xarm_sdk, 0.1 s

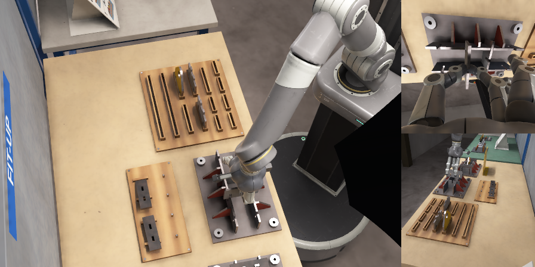R 528 -66 112, -8 -9 -99, -59 -79 12, 0, tips 0 -13 175, 30 95 176, 0 8 177, -30 100 175. Base. Camera 1134 242 1477, -41 -33 -85, -66 75 3
arm.set_servo_cartesian([528.2, -66.1, 111.8, 173.0, 0.6, -36.9])
arm.set_gripper_position(0)
arm.move_thumb(0.0, -12.7, 174.9)
arm.move_index(30.3, 94.8, 176.2)
arm.move_middle(0.0, 8.1, 177.0)
arm.move_ring(-30.3, 99.6, 174.8)
base.move(0.0, 0.0, 0.0)

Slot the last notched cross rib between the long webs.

arm.set_servo_cartesian([528.5, -66.0, 107.9, 173.0, 0.5, -36.9])
arm.move_thumb(0.0, 10.3, 162.6)
arm.move_index(30.3, 94.6, 176.3)
arm.move_middle(0.0, -24.9, 155.9)
arm.move_ring(-30.3, 99.3, 175.0)
